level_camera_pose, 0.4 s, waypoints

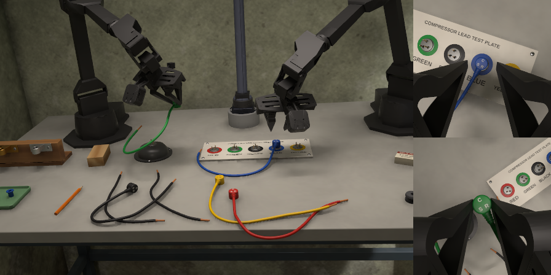R -116 358 1174, 33 86 38, 78 -2 -63, 21. L 153 441 1135, -14 88 46, 98 7 17, 36. Camera 511, -3 37 93, 100 9 0
R471590543533586538578498437021 L538610534486588546598507517036

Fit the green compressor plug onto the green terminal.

R492589542527587542586498449011 L545600533470590532594523525036
